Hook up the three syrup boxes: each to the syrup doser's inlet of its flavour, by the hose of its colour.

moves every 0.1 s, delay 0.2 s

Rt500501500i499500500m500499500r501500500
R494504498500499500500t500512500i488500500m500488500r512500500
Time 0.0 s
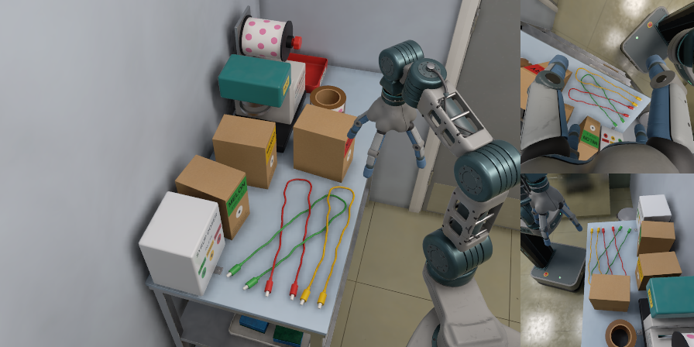C549 R564739479500600500443500418160t500407658i593500658m500593658r407500658e598693418

R486510495500497500500
R475517492500494500500t500511499i489500499m500489499r511500499
R465522489500492500500t500511499i490500499m500490499r510500499
R460526487500492500500t500512500i489500500m500489500r511500500
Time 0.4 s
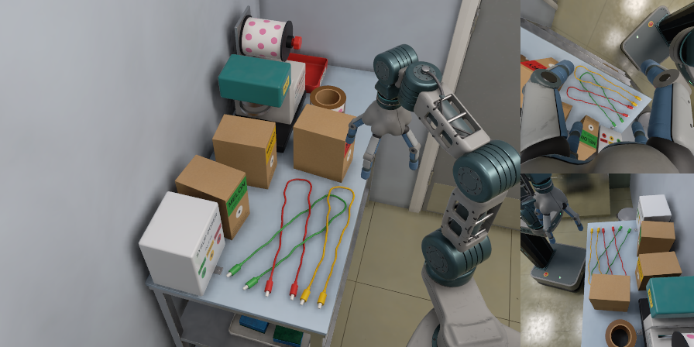C549 R557744477500600500448500414140t500421657i580500658m500580658r420500658e596693418

R458528486500491500500t500513500i488500500m500488500r512500500
R459528486500491500500t500513500i488500500m500488500r512500500
R458528486500491500500t500512500i488500500m500488500r512500500
R458528486501491501500t500512500i488500500m500488500r512500500
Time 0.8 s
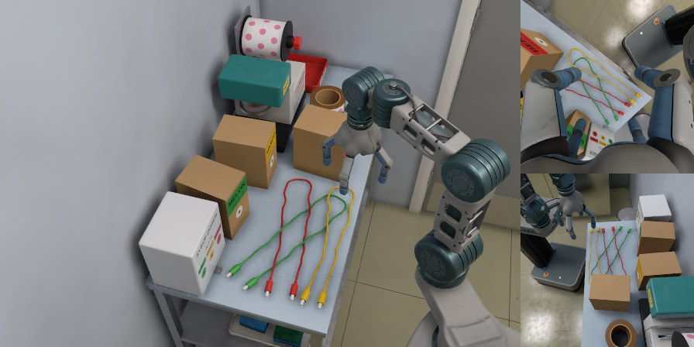C549 R541755472501600499458500409113t500435657i568500658m500568658r432500658e589694420

R458528487501491501500t500512500i488500500m500488500r512500500
R459528487499492503500t500512500i488500500m500488500r512500500
R459529487496492506500t500512500i488500500m500488500r512500500
R461529488493493509500t500512500i488500500m500488500r512500500
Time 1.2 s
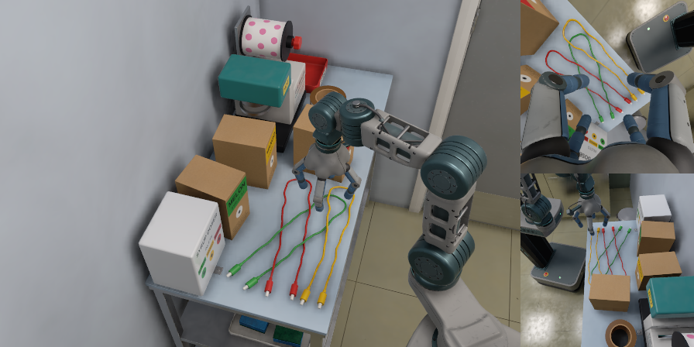C549 R523767467500600500470500404084t500451657i554500658m500554658r446500658e579694423

R461529488492494511500t500512500i488500500m500488500r512500500
R460530488491494513500t500512500i488500500m500487500r513500500
R461530488491494513500t500505500i487500500m500487500r513500500
R461530489490495513500t500505500i489500500m500493500r507500500
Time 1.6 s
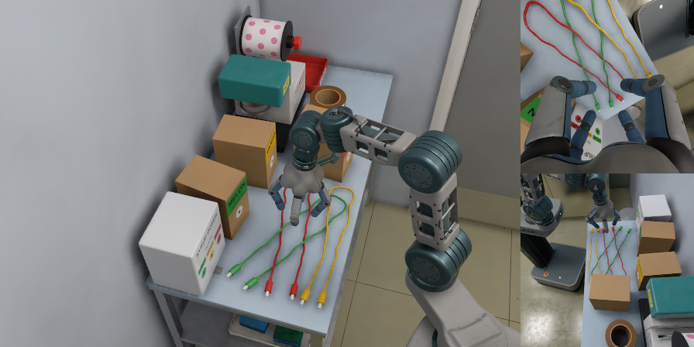C549 R506780462487598489481486403054t500466658i540500658m500539658r461500658e570697430

R461530489490495512500i494500500m500494500r506500500
R461530489491494512500t500504499i494500498m500494498r506500498
R460530489491494513500t500512495i483500492m500481492r519500492
R461529489491495513500t500501500i499500500m500499500r501500500
